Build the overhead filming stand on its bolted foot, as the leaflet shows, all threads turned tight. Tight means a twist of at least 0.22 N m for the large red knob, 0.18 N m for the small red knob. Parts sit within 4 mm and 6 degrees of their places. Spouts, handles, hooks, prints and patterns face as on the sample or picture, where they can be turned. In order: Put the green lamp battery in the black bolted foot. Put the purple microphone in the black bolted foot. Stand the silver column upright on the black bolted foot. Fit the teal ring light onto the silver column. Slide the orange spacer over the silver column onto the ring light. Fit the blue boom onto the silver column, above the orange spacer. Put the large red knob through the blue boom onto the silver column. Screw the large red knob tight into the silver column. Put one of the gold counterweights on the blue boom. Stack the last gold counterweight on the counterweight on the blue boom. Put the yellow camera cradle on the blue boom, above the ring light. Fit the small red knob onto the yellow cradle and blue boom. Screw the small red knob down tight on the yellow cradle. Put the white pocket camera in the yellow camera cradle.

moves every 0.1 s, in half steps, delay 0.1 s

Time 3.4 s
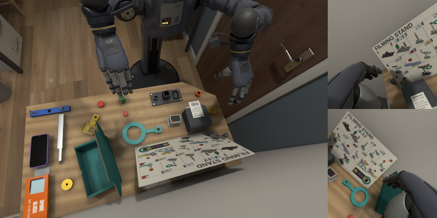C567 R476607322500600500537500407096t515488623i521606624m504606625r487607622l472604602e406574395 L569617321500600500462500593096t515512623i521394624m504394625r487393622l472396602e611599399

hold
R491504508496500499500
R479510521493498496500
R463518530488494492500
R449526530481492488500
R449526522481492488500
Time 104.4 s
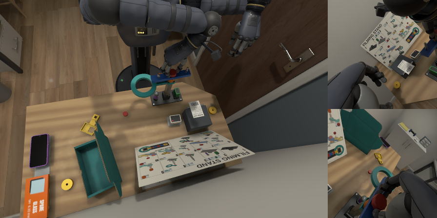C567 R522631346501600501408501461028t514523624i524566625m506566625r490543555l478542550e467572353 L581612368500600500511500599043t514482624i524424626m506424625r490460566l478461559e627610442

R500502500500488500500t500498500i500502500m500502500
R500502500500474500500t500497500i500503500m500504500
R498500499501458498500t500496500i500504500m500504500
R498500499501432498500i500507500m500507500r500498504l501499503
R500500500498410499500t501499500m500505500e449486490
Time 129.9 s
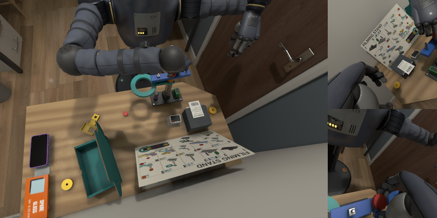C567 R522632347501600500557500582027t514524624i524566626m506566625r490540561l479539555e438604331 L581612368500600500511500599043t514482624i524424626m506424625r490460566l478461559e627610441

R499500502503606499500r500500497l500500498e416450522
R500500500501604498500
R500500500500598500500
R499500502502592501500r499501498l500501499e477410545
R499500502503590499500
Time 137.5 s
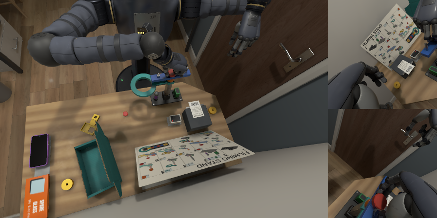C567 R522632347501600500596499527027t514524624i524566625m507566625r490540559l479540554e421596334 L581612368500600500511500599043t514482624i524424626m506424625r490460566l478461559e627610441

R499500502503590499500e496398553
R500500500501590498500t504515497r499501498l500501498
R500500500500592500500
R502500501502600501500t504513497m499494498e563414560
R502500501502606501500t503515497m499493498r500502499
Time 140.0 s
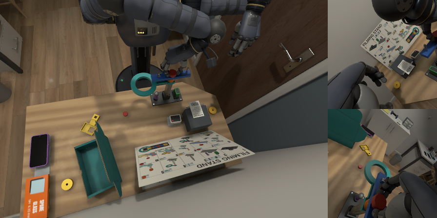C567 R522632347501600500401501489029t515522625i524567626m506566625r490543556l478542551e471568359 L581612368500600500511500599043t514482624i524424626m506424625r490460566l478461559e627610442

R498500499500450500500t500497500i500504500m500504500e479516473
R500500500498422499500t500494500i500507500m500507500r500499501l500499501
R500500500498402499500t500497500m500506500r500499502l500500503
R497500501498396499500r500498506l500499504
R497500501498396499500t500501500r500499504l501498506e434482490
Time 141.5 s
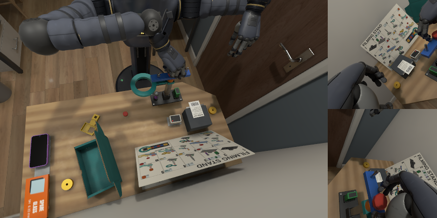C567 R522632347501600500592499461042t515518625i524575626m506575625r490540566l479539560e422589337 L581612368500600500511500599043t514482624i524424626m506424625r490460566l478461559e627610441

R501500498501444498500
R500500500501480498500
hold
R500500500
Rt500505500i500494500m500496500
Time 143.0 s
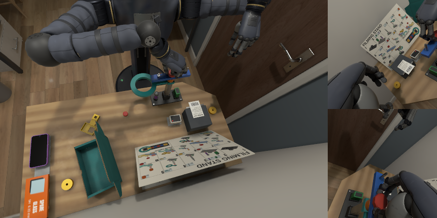C567 R522633347501600500600499494026t516526624i525566626m506567625r490540562l479540556e420598334 L581612368500600500511500599043t514482624i524424626m506424625r490460566l478461559e627610441

R500498500500516500500r500500497l500500498
R499498502500544500500t503532488m499486494l500500498
R499498502500572500500t504531489i497484495r500501498l500501498
R499498502500584500500
R500498500500588500500
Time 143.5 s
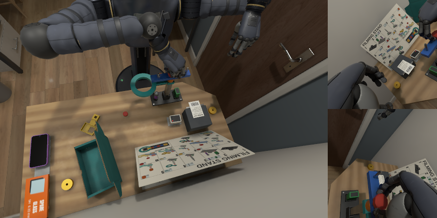C567 R522633347501600500590499456026t514526624i525565626m507568625r491540558l479540552e421592336 L581612368500600500511500599043t514482624i524424626m506424625r490460566l478461559e627610441

R500498500500588500500t505529489i497485495r499501499l500501499
R500500500500588500500
R498500499500588500500
R498498499500584500500t505529490m499486495r500501499
R498498499500566500500e559468525
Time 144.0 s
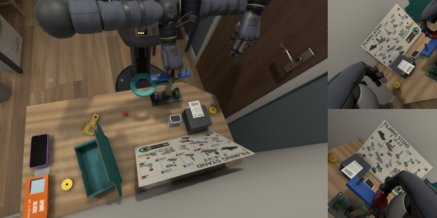C567 R522633347501600500529500404026t514526624i525565626m507568625r490541557l478541551e437577342 L582612368500600500511500599043t514482624i524424626m506424625r490460566l478461559e627610441

R497498501500546500500
R497498501500524500500
hold
Rt506528490r500501499
hold
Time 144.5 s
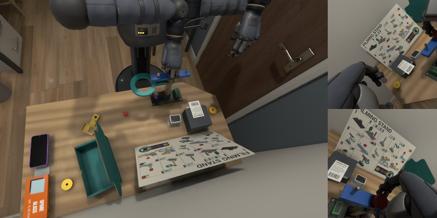C567 R523633347501600500501500400026t513526624i525565626m506568625r490542556l478541551e446572346 L582612368500600500511500599043t514482624i524424626m506424625r490460566l478461559e627610441

R498498499500508500500
R498498499503544499500
R497500501502576501500e560466542
R499498502499560502500t507528490
R497498501
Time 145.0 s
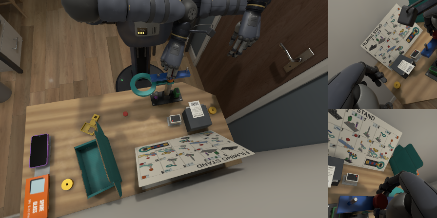C567 R523633347500600500466500406026t513526624i525565626m507568625r490543556l478541551e453569350 L582612368500600500511500599043t514482624i524424626m506424625r490460566l478461559e627610441

R494498498501504498500m499486494
hold
hold
R500498500500546500500e534514500
R498498499500582500500t508529490
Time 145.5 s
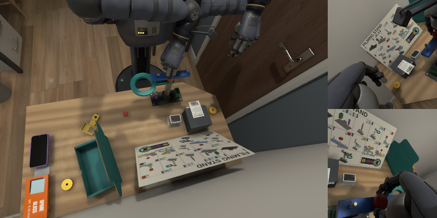C567 R522633347501600500458500409026t514526624i525565626m506568625r490543556l478541551e455568352 L582612368500600500511500599043t514482624i524424626m506424625r490460566l478461559e627610441

R500498500499562502500
hold
Rt512529490m499485494
hold
hold
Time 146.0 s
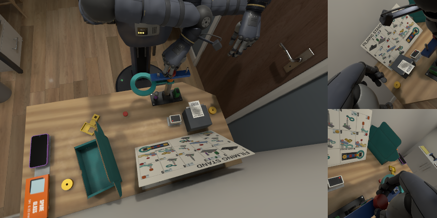C567 R522633347500600499429500429025t512526624i525564625m507568625r490543556l478541551e463570353 L581612368500600500511500599043t514482624i524424626m506424625r490460566l478461559e627610441

R498498499
R498498499501520498500
R496498501501558498500t513529490
R497498501502568501500
R500498500502540501500
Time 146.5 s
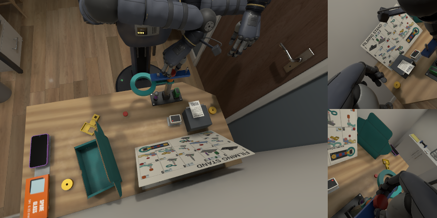C567 R522633347501600500413501450025t512526624i525564625m507568625r490543556l478541551e466571353 L581612368500600500511500599043t514482624i524424626m506424625r490460566l478461559e627610441

R497498501500512500500
Rt514529490
hold
hold
R499498502500508500500
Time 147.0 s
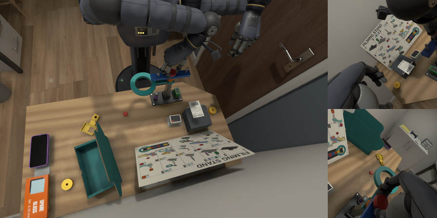C567 R522633347501600500409501458025t512526624i525564625m507568625r490543556l478541551e468572354 L582612368500600500511500599043t514482624i524424626m506424625r490460566l478461559e627610441

R497498501500514500500t515529490
R497498501500512500500
hold
hold
Rt508515496i498493498m499492497
Rt499500500i500501500m500499500
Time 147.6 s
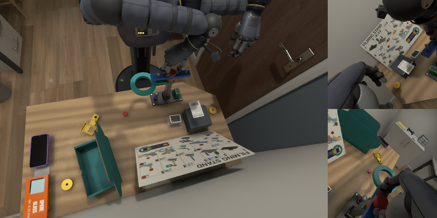C567 R522633347501600500407500464025t514526624i525563625m507568625r490543556l478541551e468572354 L582612368500600500511500599043t514482624i524424626m506424625r490460566l478461559e627610441

Rt500499500i500502500m500501500
Rt500498500i500503500m500502500
Rt501497500i500503500m500503500
Rt501493500i500509500m500508500r500499502l500499502
Rt501494500i500511500m500507500r500497503l501497503
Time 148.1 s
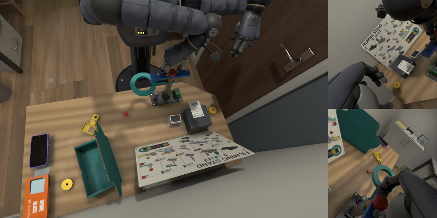C567 R522633347501600500406500465032t513522624i525567625m507571625r490543556l478541551e468572354 L581612368500600500511500599043t514482624i524424626m506424625r490460566l478461559e627610441

Rt501497500i499508500m499502500r500498506l500498505
Ri499502500r500499504l500499503
Rl500500502
Rr500500502l501500502
hold
Rr500500502l501500502
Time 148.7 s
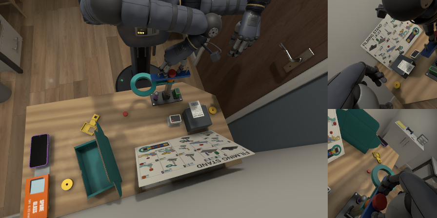C567 R522633347501600500406500465044t515517624i524576625m506576626r490540563l479539557e468572354 L581612368500600500511500599043t514482624i524424626m506424625r490460566l478461559e627610441

Rr500500502l500500502
Rr500500502
R500492500r500500502 L502512492t501508501i500492500m500492500
R500480500e498486512 L508532480501502503500t501515501i500485500m500485500
R497468497500498500500e492476518 L515554465501504503500t500513500
R490462493501492498500e483472515 L521572454501504503500
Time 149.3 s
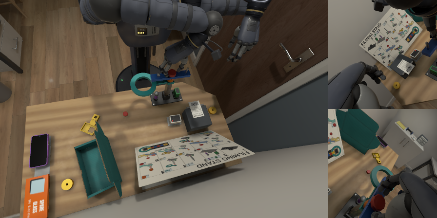C567 R522630347501600500407500464044t515517624i524576625m506576626r490540566l479539559e468571355 L583617365499600500512500599064t515492625i524413626m506413626r490460566l478461559e627611442

R474464481501484498500e461474503 L522584448501504503500
R454472465499474497500e437474493 L521588448499506504500t500501500
R442478457499468496500e420466500 L519592452
R438482457500464494500e414460513 L518596455497504501500
R441482462499464496500e412468514 L517596459496506501500
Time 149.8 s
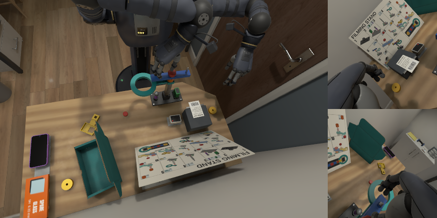C567 R512622339504600500416503445044t515517624i524576625m506576626r490540566l479539559e455563356 L588640351497600501516499599072t515497625i524409626m506409625r490460566l478461559e627616443

R442480465499464496500e411486502 L516598461496506499500
R443480467501464496500e410500493 L513598458497506497500
R441478469503464497500e408506492 L509596452497508497500
R440476471503464499500 L504588447497510497500
R439472473501464498500 L500580441499510497500
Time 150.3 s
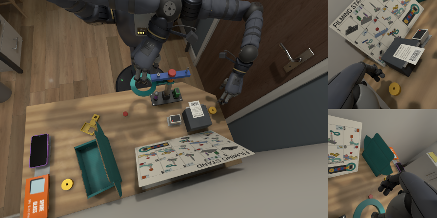C567 R496616330507600503440507420044t515517624i524576625m506576626r490540566l479539559e430560356 L592667339498600499523501597072t515497625i524409626m506409625r490460566l478461559e627620439

R437472474503464499500 L495568448499508497500
R433472473502464501500 L495552463
R430472476501464503500 L496536480498502499500
R427472479501464503500e417530518 L500530494
R422476480501464503500 L500522500
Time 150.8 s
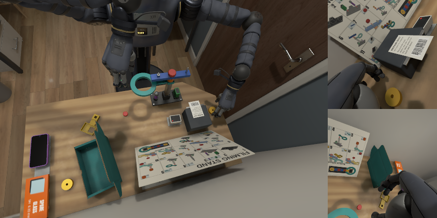C567 R478609323506600507471508405044t515517624i524576625m506576626r490540566l479539559e406567357 L591682329499600499528502596072t515497625i524409626m506409625r490460566l478461559e627624427

R419480479499464504500
R414488479497464503500
R411498483497464503500 L500500500
R412506487495464503500e422560536
R411512489493464502500e425570537
